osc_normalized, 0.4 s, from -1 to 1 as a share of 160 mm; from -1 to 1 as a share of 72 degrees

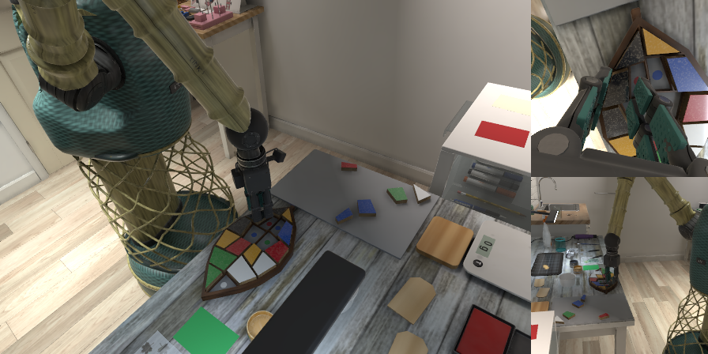R 580 -284 53, 0 0 -100, 64 -77 0, 31. Camera 868 -811 668, -34 68 -65, 93 36 -10

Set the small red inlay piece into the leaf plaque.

[0.238, 0.351, 0.064, 0.001, -0.002, -0.126, 0.45]
